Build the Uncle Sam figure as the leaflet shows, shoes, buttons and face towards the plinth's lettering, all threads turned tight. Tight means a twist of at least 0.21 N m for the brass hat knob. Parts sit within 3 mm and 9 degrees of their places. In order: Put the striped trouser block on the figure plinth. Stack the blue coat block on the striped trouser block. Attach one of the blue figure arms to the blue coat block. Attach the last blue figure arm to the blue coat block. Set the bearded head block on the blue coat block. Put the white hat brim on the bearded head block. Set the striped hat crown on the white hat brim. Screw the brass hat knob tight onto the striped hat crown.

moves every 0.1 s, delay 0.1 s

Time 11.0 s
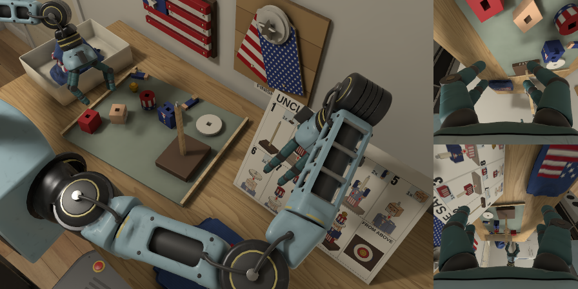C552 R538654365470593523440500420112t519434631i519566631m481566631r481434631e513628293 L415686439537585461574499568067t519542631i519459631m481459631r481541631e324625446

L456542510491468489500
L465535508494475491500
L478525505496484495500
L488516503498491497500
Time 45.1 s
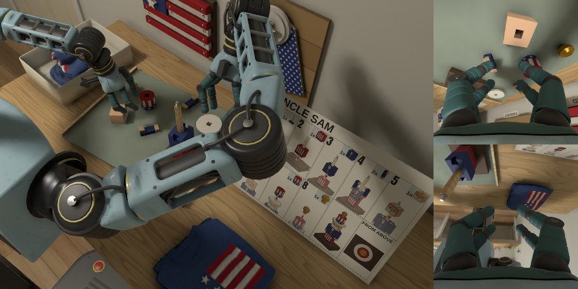C552 R500654395477588459587499451035t519475630i519526630m481526630r481474630e513611341 L432700448529596502493500600038t519527631i519473631m481472631r481528631e341635451

R456520531497449501500e458475554 L444461532499524497500
R456529530497449500500e457484552 L444460532499525497500
R457535530497448500500e459497549 L444460532499525496500
R457540530498448499500e461507546 L445460532499525496500
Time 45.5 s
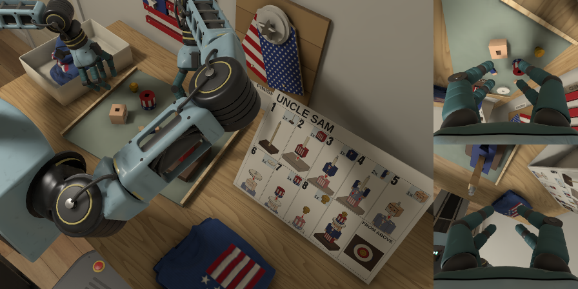C552 R486659405503586450600499505036t519474631i519526631m481526631r481474631e501603358 L415688458531595494519500598038t519527631i519473631m481472631r481528631e323631446

R457541530498448499500i500501500m500501500r500499500 L446461532499524497500
R456543530498448499500 L449463531499523497500
R456542529498448499500 L453466528499521498500
R457542528499448499500 L462473521499517498500
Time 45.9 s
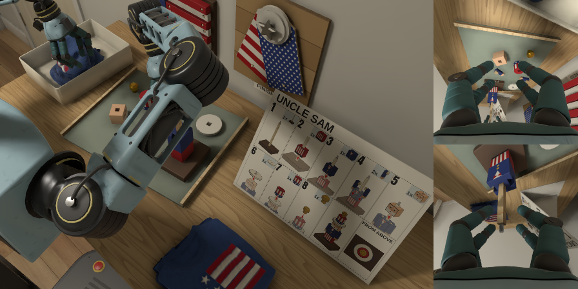C552 R474672415531584456582499558038t519473631i519527631m481527631r481473631e489606372 L398676468532593485543500590038t519527631i519473631m481472631r481528631e313629441

R457542527499448498500 L472479515499513499500
R458542527500448498500 L483487508
R458542527500448498500
R460541527500449498500
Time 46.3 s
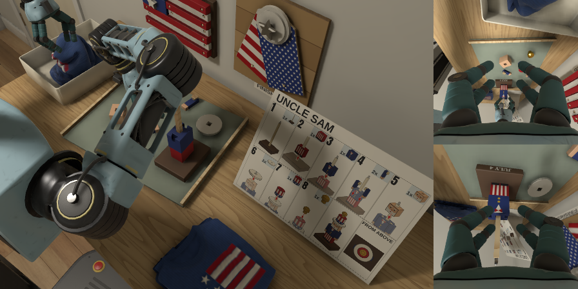C552 R462684424550583475545500589038t519473631i519527631m481527631r481473631e477612381 L388670474531593479556500583038t519527631i519473631m481472631r481528631e311628439

R462539525500452498500
R468535521501459499500
R475529516501468499500e488519507
R484521510501480500500e497519504
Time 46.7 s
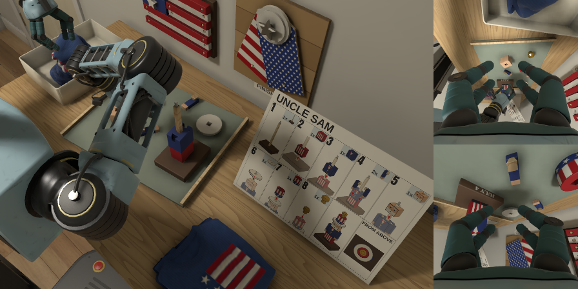C552 R449698434558581507487501599038t519473631i519527631m481527631r481473631e468617386 L387669475531593478558500582038t519527631i519473631m481472631r481528631e311628439

R492514505501489500500e502517502
Re502511501
hold
hold
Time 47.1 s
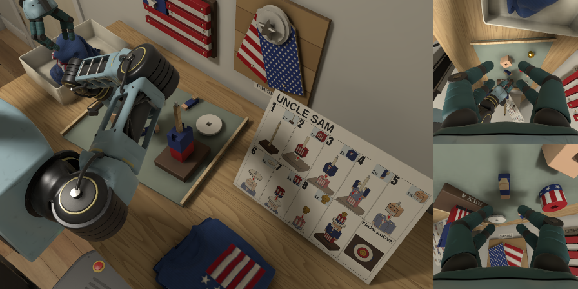C552 R445704437557581517470501595038t519473631i519527631m481527631r481473631e467622387 L387669475531593478558500582038t519527631i519473631m481472631r481528631e311628439

hold
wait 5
R501499497 L502499498
hold
hold
